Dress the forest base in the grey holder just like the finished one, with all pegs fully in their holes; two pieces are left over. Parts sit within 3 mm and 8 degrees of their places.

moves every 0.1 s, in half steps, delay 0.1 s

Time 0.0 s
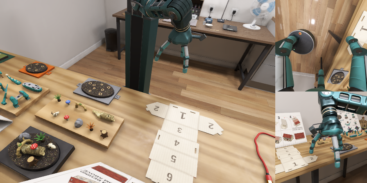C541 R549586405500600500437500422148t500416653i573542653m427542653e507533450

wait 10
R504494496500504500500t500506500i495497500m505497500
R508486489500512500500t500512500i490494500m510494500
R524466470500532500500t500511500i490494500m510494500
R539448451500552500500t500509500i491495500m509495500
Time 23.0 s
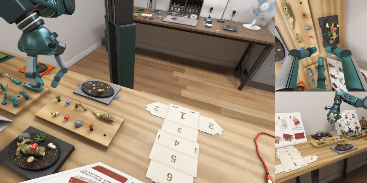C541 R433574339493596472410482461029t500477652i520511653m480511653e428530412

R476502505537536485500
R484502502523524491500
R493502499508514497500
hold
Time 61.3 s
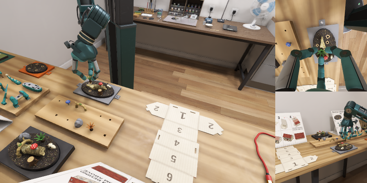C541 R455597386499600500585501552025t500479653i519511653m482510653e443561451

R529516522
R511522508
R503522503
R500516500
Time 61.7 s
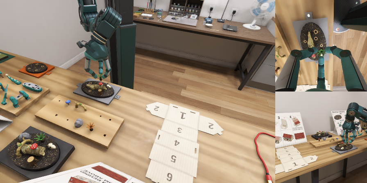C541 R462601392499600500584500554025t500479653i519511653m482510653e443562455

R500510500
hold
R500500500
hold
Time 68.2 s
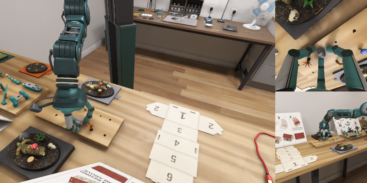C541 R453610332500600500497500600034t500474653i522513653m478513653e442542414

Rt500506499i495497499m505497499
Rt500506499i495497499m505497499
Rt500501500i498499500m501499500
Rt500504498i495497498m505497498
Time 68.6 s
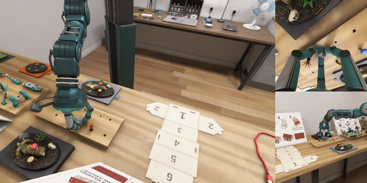C541 R453610332500600500497500600023t500481653i517510653m482510653e442542414

Rt500505497i494496496m507496496
Rt500504498i495497497m505497497
Ri496498498
hold
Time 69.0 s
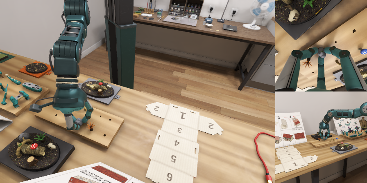C541 R453610332500600500497500600022t500481652i517510652m483510652e442542414

hold
R500496500
R500494500
R500492500
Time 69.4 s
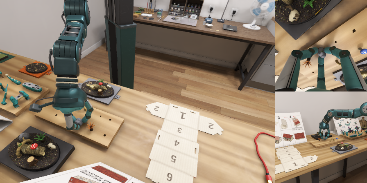C541 R453610332500600500497500600022t500481652i517510652m483510652e442542414

R500488500
R500482500
R499476504500502500500
R499466521500510500500
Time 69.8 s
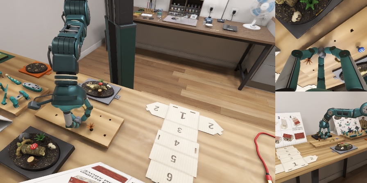C541 R453606332500600500498500600022t500481652i517510652m483510652e442543415

R496460544500520500500
R494466581500538500500
R492476612500554500500i495497498
R490488639503566500500t500504498i494497497m506497498
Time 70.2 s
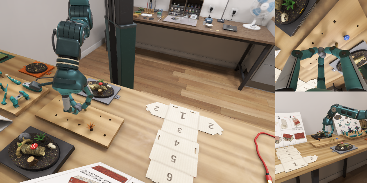C541 R452600344500600499517501598022t500481652i517510652m483510652e442549423

R491496650503572500500
R488504653503574500500
R488510647503572500500
R490520625503562500500
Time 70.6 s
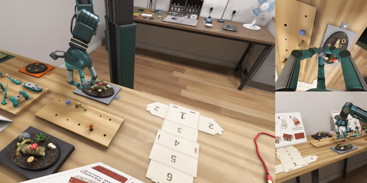C541 R450599375501600499564500577022t500481652i517510652m483510652e441560446

R491528598501548501500
R495528562503530503500
R498522531504514501500t500504499i495497498m505497498
R499512510503506500500t500503499m504498498
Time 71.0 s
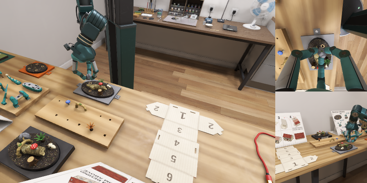C541 R448604393500600499584501555022t500481652i517510652m483510652e438563461

hold
Ri495498498
Rm505498498
hold
hold
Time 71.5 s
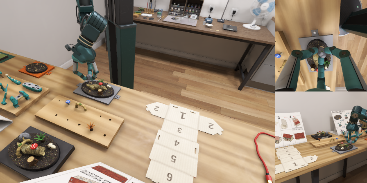C541 R448605393500600500585500553022t500481652i517510652m483510652e437563461

R501510499
R501520499
R501520501500498500500
R501516501
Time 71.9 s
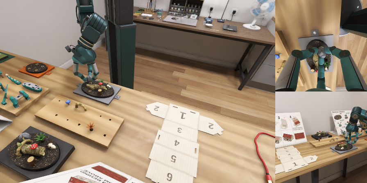C541 R448607393500600500585500553022t500481652i517510652m483510652e437563462

R500512500
R500510500
R500506500
hold
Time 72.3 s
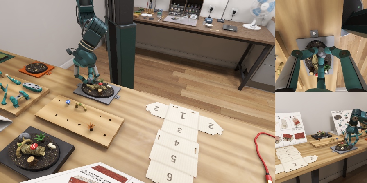C541 R448610393500600500584500554022t500481652i517510652m483510652e437563462

hold
hold
R500502500
R500506500
R500506500
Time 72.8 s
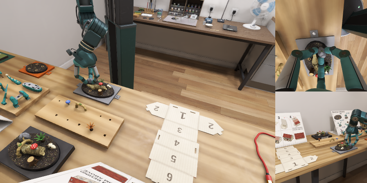C541 R448610393500600500584500554022t500481652i517510652m483510652e437563462

R500504500t500502499i496498498m504499498
R500502500t500501500i499499500m501499500
Rt500499500i501500500m499500500
Rt500499500i501501500m499501500
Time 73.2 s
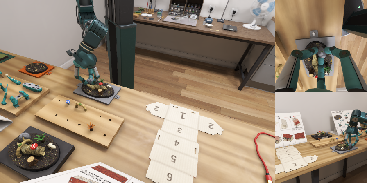C541 R448611393500600500584500554023t500481653i517510652m482510653e437563463

Rt500498500i502501500m498501500
Rt500497500i502501500m498501500
Ri503501500m498501500
Rt500498500
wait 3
R500492500
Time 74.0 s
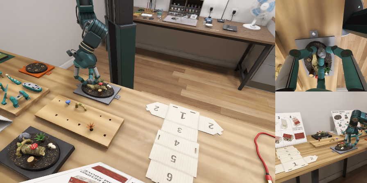C541 R448611393500600500584500554031t500476653i521512652m480512653e437563463

R500480500
R500466500496502499500
R499456499493506499500t500497500i502501500m498501500
R497454494489518494500t500492500i507504500m493504500
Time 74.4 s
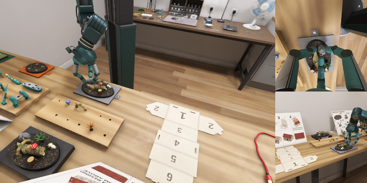C541 R448606393500600498585501553031t500476653i521512652m479512653e437563462

R498460487486532486500t500487500i511506500m488507500
R497472483483546478500t500484500i514508500m486508500
R495484479483558472500t500489500
R495492473480570466500
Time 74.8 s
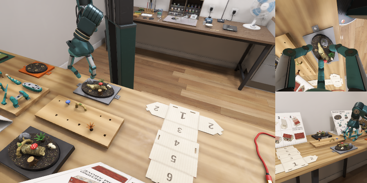C541 R448598389512598483597492524063t500459653i534520653m466520653e437563461

R495496468478578462500
R497494460475584456500
R499492452474588452500
R501490448475590448500
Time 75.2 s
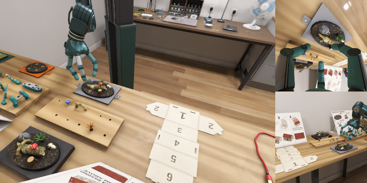C541 R448597382522589460591466477068t500458653i537521652m464521653e436563461

R504490445480594447500
R504490445487596445500
R504492445494596444500
R502498443505596443500
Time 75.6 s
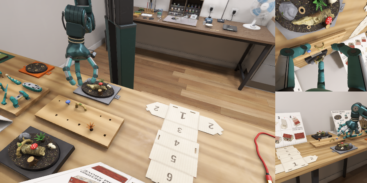C541 R449595370517574435539434436068t500458653i537521652m464521653e436563458

R504502442515594445500
R502506446526590450500
R502508452533588454500
R501510459542584460500
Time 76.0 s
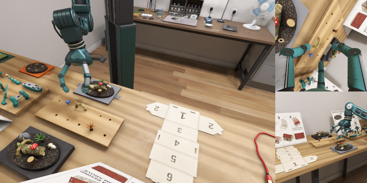C541 R449595358501579439465443426068t500458653i537521652m464521653e436560446

R500512469548578465500
R497510477551570471500
R496508482551566477500
R494506483546562481500
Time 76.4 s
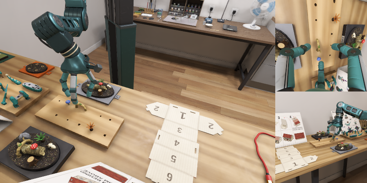C541 R449598353495596471419479446068t500458653i537521652m464521653e435552427

R496504482539558485500
R494506477527550490500
R494506475515540493500
R497508483507526496500
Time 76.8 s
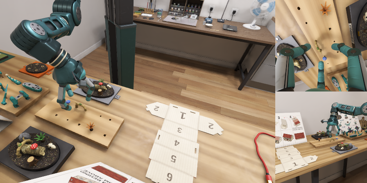C541 R448600349499600498402498480068t500458653i537521652m464521653e433542413

R500506492503514497500
R500504497500506500500
hold
hold
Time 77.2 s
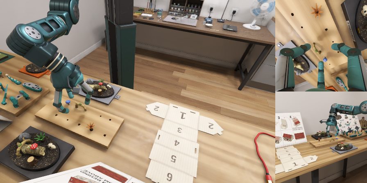C541 R448601347500600500401500489068t500458653i537521652m464521653e432540411

hold
hold
R500508500
R500520500
R500532500
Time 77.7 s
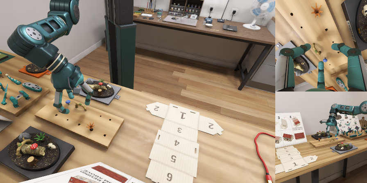C541 R448602347500600500401500489068t500458653i537521652m464521653e432540411

R501538499
R500534500
R500526500t500504500i498499500m503498500
R500514500t500509500i493496500m508496500
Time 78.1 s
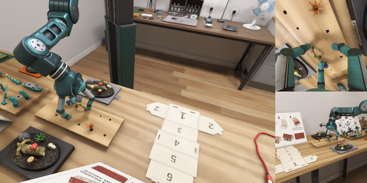C541 R448609347500600500401500489068t500458653i537521652m464521653e432539410

R500506500t500512500i490494500m510494500
Rt500503499i496498499m504498499
R501500501t500503498i496498499m506497498
hold
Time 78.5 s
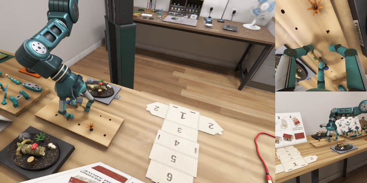C541 R448610347500600500401500489055t500464653i529517652m468519653e432539409

Rt500508499i495497499m508495498
R500500500t500507499i496498499
hold
hold
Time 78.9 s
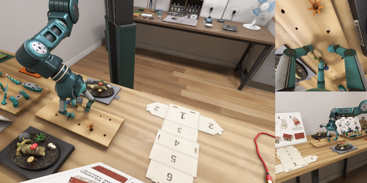C541 R448610347500600500401500489051t500465653i525515651m468518653e432539410

R500498500
R500494500
R500490500
R500488500
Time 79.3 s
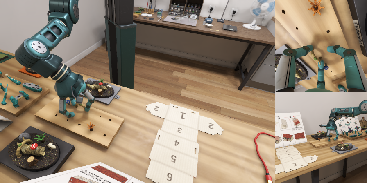C541 R448610347500600500401500489050t500465653i525514651m468518653e432539410

R499482501496502501500
R500474506493506504500
R502460513493520507500
R503448523496538504500
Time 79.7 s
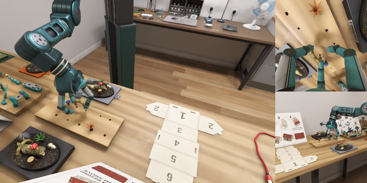C541 R448605347498600496400497493050t500465653i525514651m468518653e432542413

R501450545501558501500
R498460568507572496500
R496476591511582491500
R494488603514590486500
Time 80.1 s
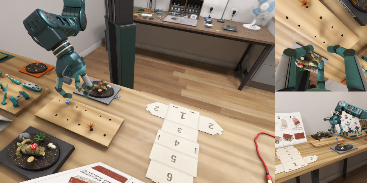C541 R448595358497600500407497536050t500465653i525514651m468518653e433552426

R497496606515592481500
R500498598512588479500
R501500579508578480500
R502504561504564484500
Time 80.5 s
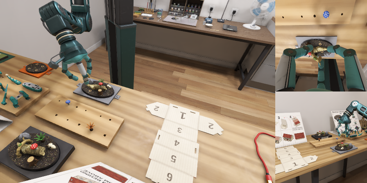C541 R448594380513599506447502585050t500465653i525514651m468518653e433561450

R503514537498544493500
R503526517496524504500
R503540506496510513500
R503548503497502517500
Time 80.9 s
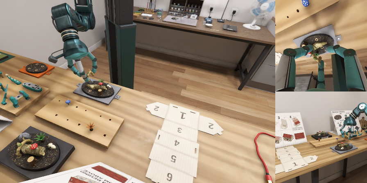C541 R448598386517599500473505596050t500465653i525514651m468518653e434563465

R503542500496500518500
R501530499496500516500
R500516500497500509500
hold
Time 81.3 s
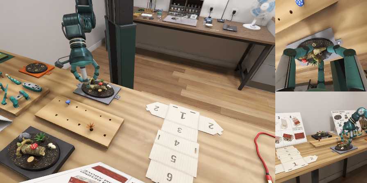C541 R448606386505600498473504596050t500465653i525514651m468518653e434563469

hold
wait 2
R501504499503500506500
R503510497504500510500
R501512496
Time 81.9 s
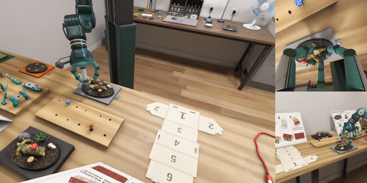C541 R448607386503600498473503596050t500465653i525514651m468518653e434563469

R500510497501500504500
R500510500
R500510500
R499506501
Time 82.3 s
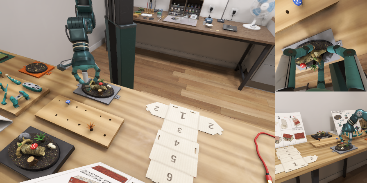C541 R448609386499600500473500596050t500465653i525514651m468518653e434563467

hold
hold
R500502500
R500506500m509496498
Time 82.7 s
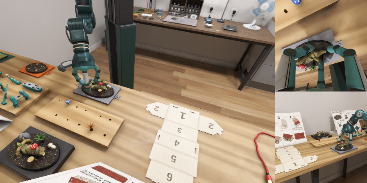C541 R448610386499600500473500596050t500465653i525514651m468518653e434563468

R500508500m509496498
Rt500505499m507497499
R500502500t500502500m502499500
Rt500499500i501500500m499500500
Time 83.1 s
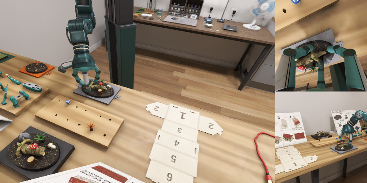C541 R448611386499600499473500596050t500465653i525514651m468518653e434563468

Rt500499500i501501500m499501500
Rt500498500i502501500m498501500
Rt500498500i503502500m498501500
Rt500495500i507504501m496502500
Ri507504501
Rt500498499i506504501m499501499
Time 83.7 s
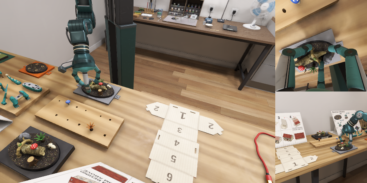C541 R448611386499600500473500596058t500461653i528516651m465520653e434563468

Rm501500500
hold
Ri502501500
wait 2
R500494500501498499500
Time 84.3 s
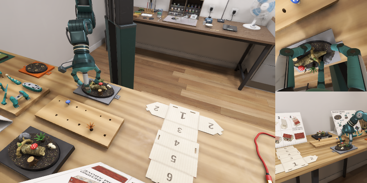C541 R448611386499600500473500596065t500459652i535520652m465520653e434563468

R500484500499498496500
R499464501494500492500
R497446503490500487500
R499432501484500485500
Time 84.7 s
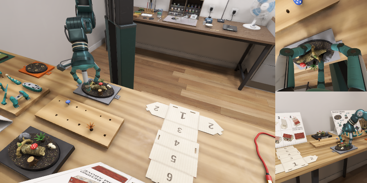C541 R448607386502600498472503596065t500459652i535520652m465520653e434563468

R499428504483500486500
R499426504483500489500
R499430507483500492500
R496444518487500496500
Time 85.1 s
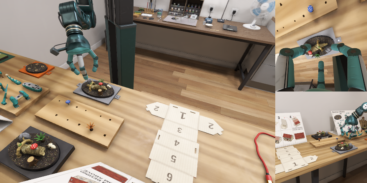C541 R448592386512598486473517595065t500459652i535520652m465520653e434563472

R493460533493500499500
R492480543
R493494544501502501500
R496502533
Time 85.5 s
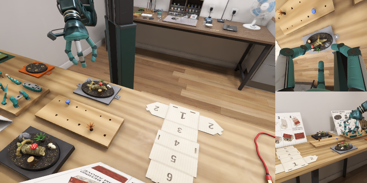C541 R447583392514597479474524593065t500459652i535520652m465520653e434563479

R497504520
R499504507
hold
R500500500
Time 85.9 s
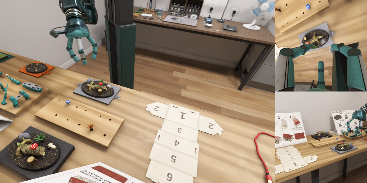C541 R446584397513597480474523594065t500459652i535520652m465520653e434562484

hold
hold
hold
hold
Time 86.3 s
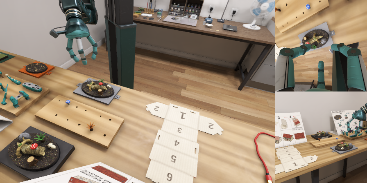C541 R446584397513597480474523594065t500459652i535520652m465520653e434562484

hold
hold
hold
hold
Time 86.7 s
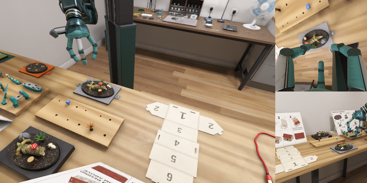C541 R446584397513597480474523594065t500459652i535520652m465520653e434562484

done
